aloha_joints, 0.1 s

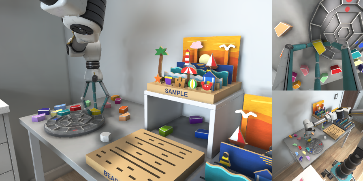R joints 69 -10 -100 60 74 -75 -49, 558 200 34, 1 0 -100, -55 83 0, 38, tips 0 -24 198, 24 15 200, -21 10 198. Torso joints 496. Base. Camera 110 -581 346, 65 72 -24, 74 -67 -2
[1.205, -0.176, -1.744, 1.054, 1.291, -1.301, -0.854, 0.22, 0.000, -0.024, 0.198, 0.024, 0.015, 0.200, -0.021, 0.010, 0.198, 0.496, 0.000, 0.000, 0.000]

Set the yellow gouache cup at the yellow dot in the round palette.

[1.204, -0.187, -1.744, 1.033, 1.299, -1.308, -0.866, 0.13, 0.000, -0.024, 0.198, 0.022, 0.013, 0.199, -0.021, 0.010, 0.198, 0.496, 0.000, 0.000, 0.000]
